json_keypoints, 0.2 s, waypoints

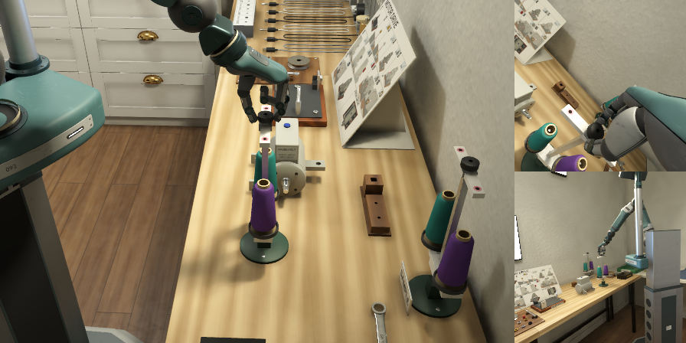R 423 315 325, 1 0 -100, 77 64 1, 16, tips 15 26 124, 15 68 125, 6 45 63. Base. Camera 914 -401 848, -46 65 -60, 82 58 0
{"arm": {"points": [421.8, 314.8, 444.9, 409.1, 303.8, 324.8, 436.7, 326.5, 325.1], "thumb": [14.7, 26.1, 124.3], "index": [15.0, 68.3, 125.3], "middle": [6.5, 45.3, 62.6]}, "base": [0.0, 0.0, 0.000]}

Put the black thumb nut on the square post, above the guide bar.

{"arm": {"points": [421.8, 314.9, 445.1, 404.1, 299.6, 324.8, 442.0, 330.9, 325.4], "thumb": [14.7, 16.5, 124.3], "index": [15.0, 77.4, 125.4], "middle": [6.5, 43.8, 68.6]}, "base": [0.2, 0.0, 0.000]}
